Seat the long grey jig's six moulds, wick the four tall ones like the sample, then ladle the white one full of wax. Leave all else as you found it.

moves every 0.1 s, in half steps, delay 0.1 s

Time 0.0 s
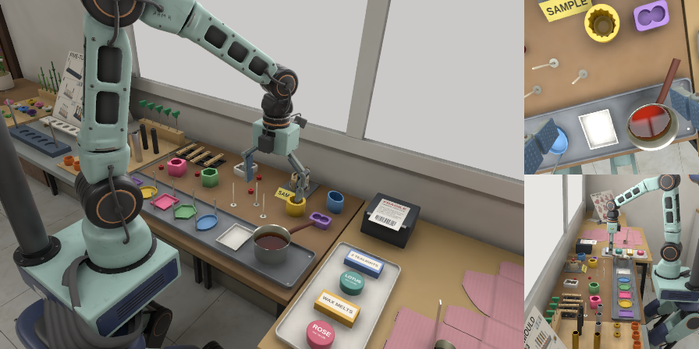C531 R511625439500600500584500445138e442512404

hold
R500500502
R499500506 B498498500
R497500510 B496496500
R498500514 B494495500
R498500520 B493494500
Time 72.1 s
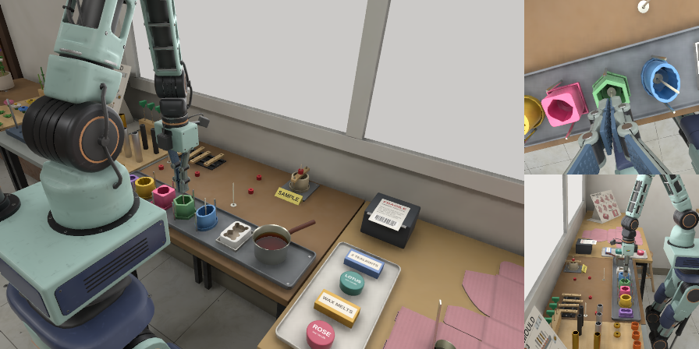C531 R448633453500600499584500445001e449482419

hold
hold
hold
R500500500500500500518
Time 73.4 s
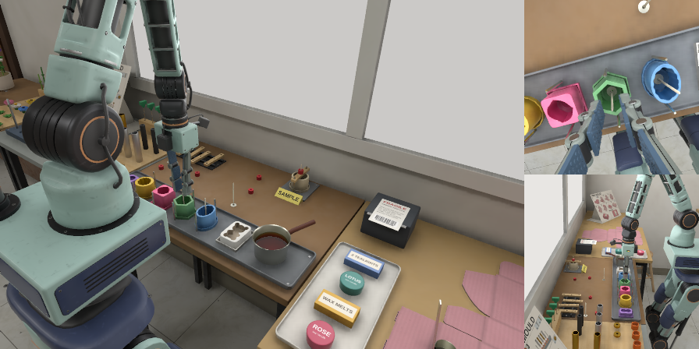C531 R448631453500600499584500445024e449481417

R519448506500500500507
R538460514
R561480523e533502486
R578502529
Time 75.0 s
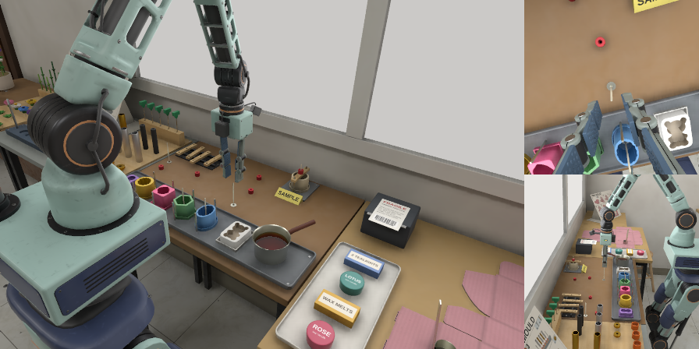C531 R482629466500600500584500445031e467487417

R500526502
R502536502
R502538500
R500530500
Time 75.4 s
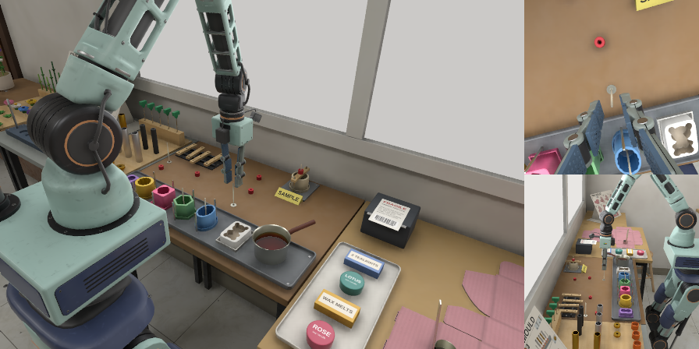C531 R482635466500600499584500445026e469490420

R500516500
R500506500
R500502500
hold
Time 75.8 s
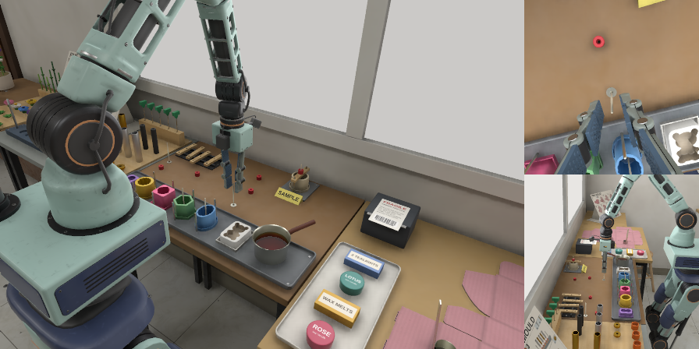C531 R482638466500600500584500445026e470493422

R500500500500500500474
hold
hold
hold
hold
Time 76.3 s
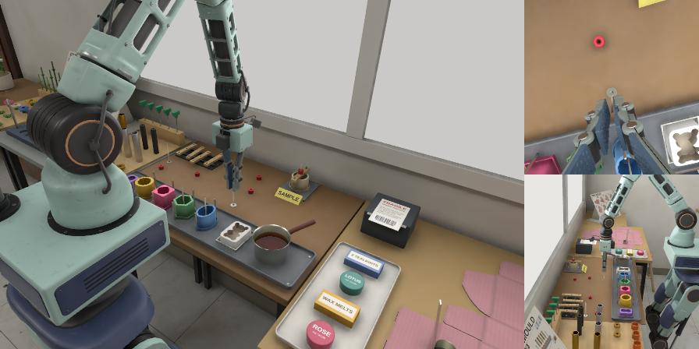C531 R482638466500600500584500445003e470493422

hold
hold
hold
R500486500
R498470500
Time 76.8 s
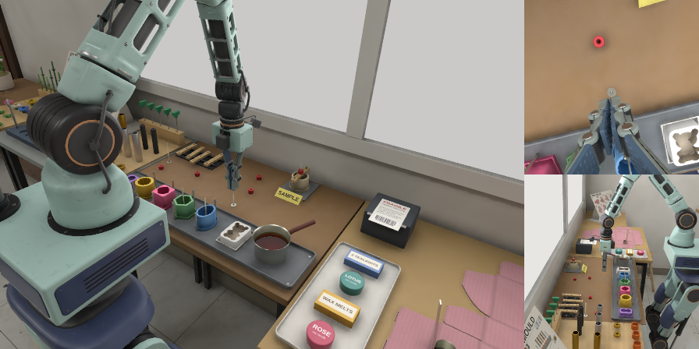C531 R482638466500600500584500445001e470493422

R488448499
R476436499
R457436497
R439444497
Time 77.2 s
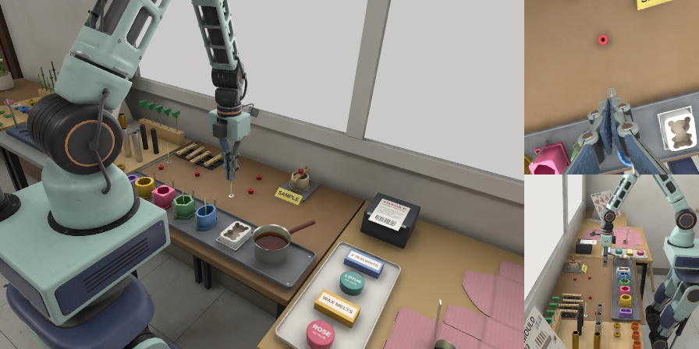C531 R480628466500600500584500445001e465486416

R421460499
R409474498
R403486497
R397492498
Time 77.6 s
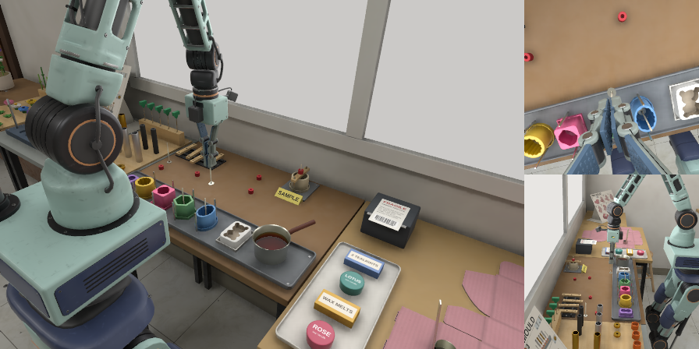C531 R464618466501600500584499445001e454479411

R395496498
R401502497
R413512498
R431522498
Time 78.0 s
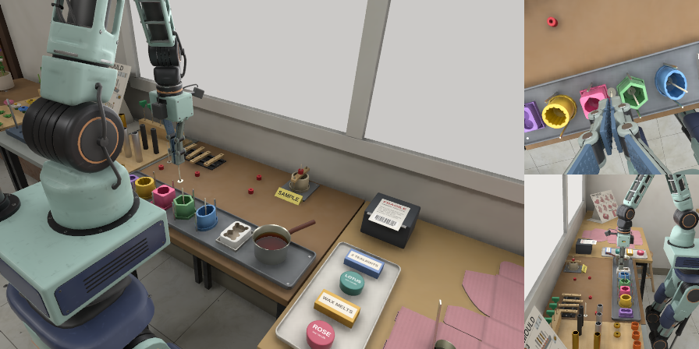C531 R439618465501600500584499445001e443477413

R458526499
R482522500e504510518
R496512498e507506509
R500504500e502502504
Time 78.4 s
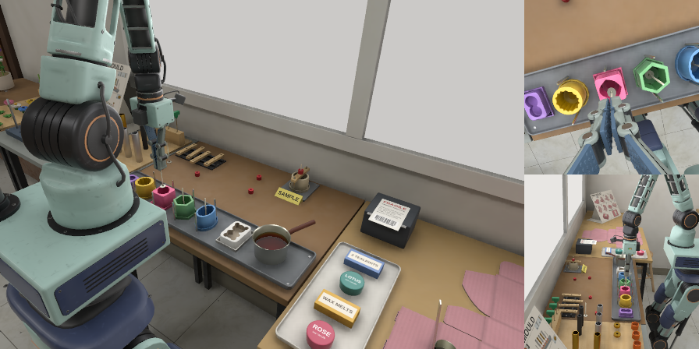C531 R431622464500600499584499445001e442479416

hold
hold
R500512502
R500526502
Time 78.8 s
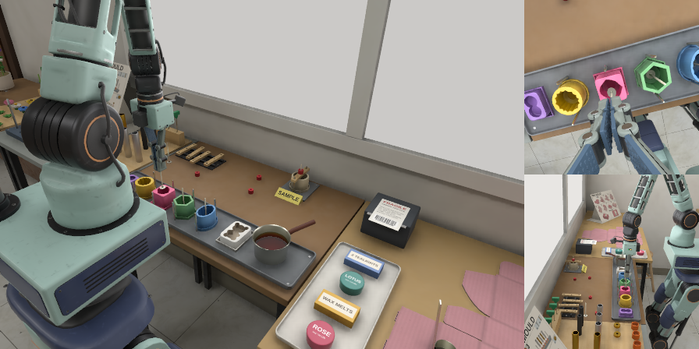C531 R431623464500600499584500445001e442479417

R500536502
R500540500
R500538500
R500530500
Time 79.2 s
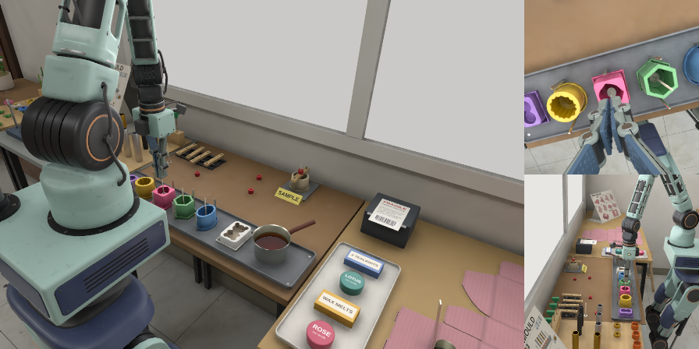C531 R431630465500600499584500445001e442483423

R502520500
R500510500
R500504500
hold
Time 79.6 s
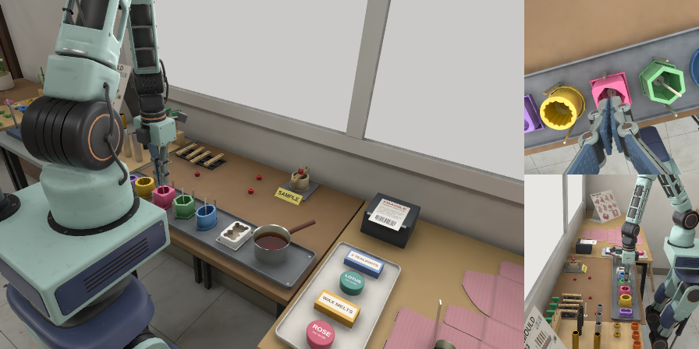C531 R431635465500600499584500445001e442486427

hold
R500500500500500500518
hold
hold
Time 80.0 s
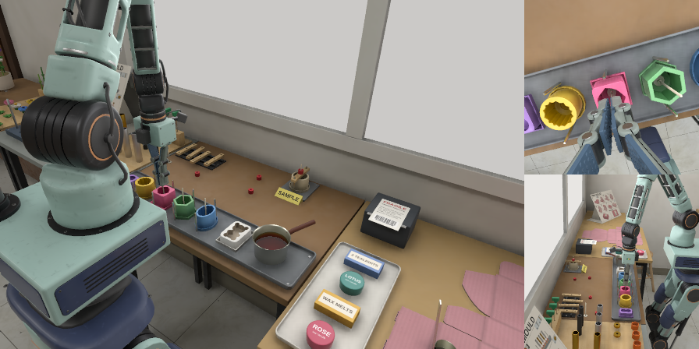C531 R431635465500600499584500445007e442486427

hold
R500498500
R500486500
R500472500
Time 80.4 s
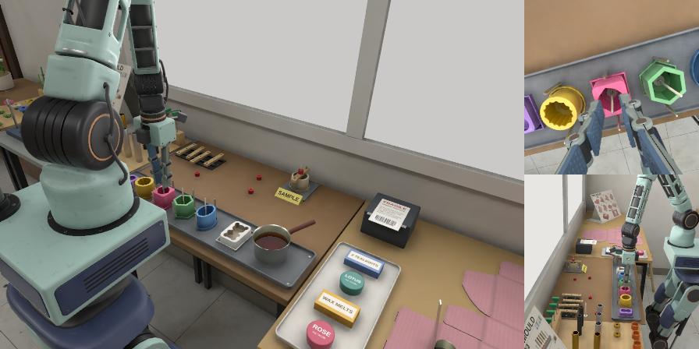C531 R431634465500600499584500445024e442486427

R498452504
R496442515500500500507
R493450541
R488470568
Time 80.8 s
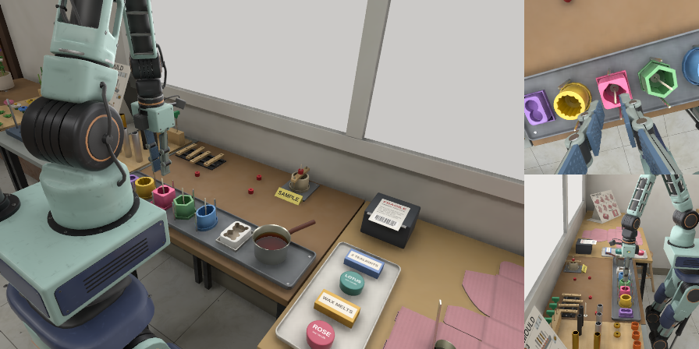C531 R431623469500600500584500445031e442481420

R484490588
R483504597
R483512599e503546564
R482516601e501552564
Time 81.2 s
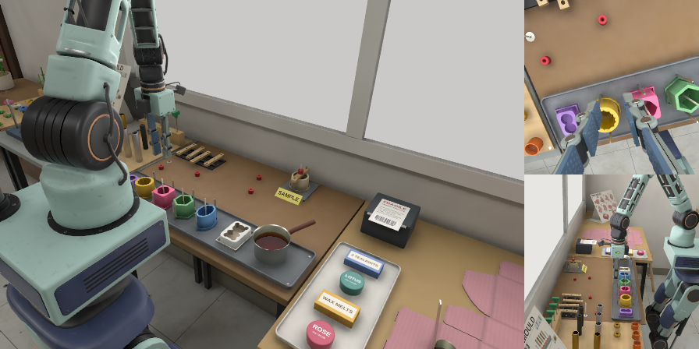C531 R427622486500600499584499445031e442486427

R482518601e497556561
R483518599e493556557
R483516599e491560557
R483516597e486564554
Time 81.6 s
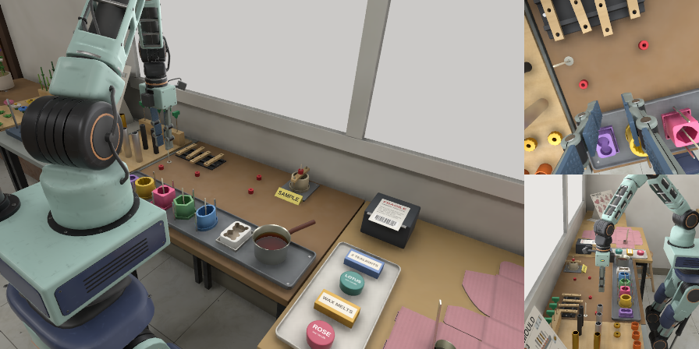C531 R423626508500600499584499445031e441498441

R484514586e485562546
R484512574e486554538
R492508551e491538525
R496504531e493522513
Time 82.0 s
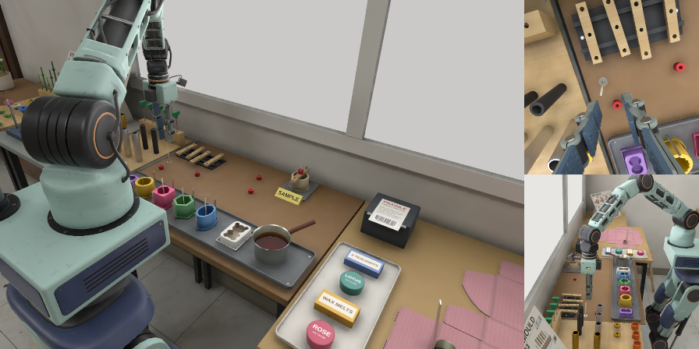C531 R420629526500600498584499445031e438512452

R498502514e496508504
hold
R500500500
hold
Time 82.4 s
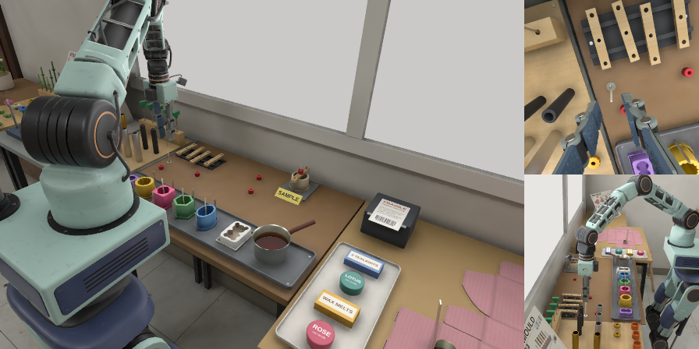C531 R419629528500600499584500445031e437515454

R502502500500498500495
R500512500
R500524500
R500532500
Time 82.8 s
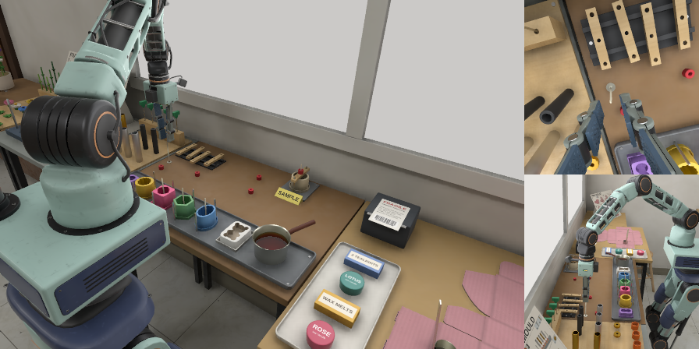C531 R420631528500600499584500446026e437516455

R500536502
R500528502
R500518500
R500506500
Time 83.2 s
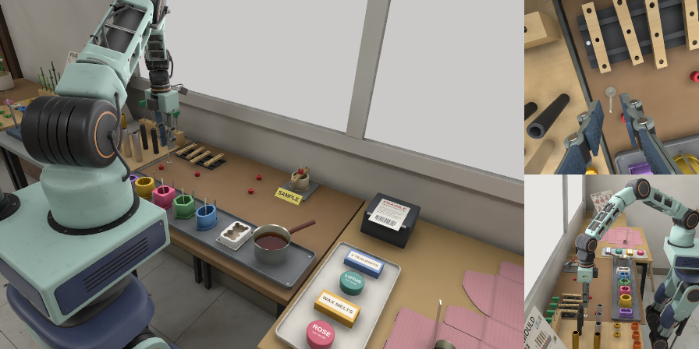C531 R420638528500600499584500446026e437520457

hold
hold
R500500500502500500474
hold
hold
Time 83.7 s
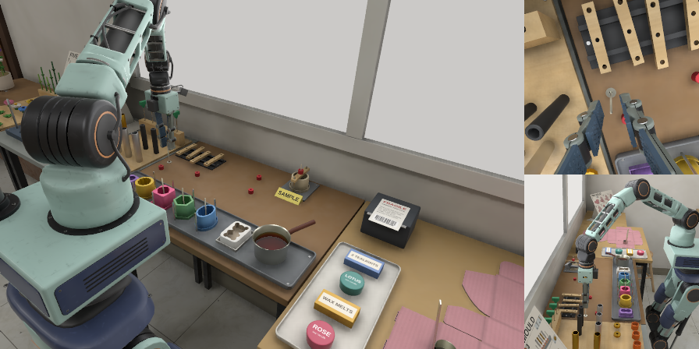C531 R420638528500600500584500446023e437520457

hold
hold
hold
hold
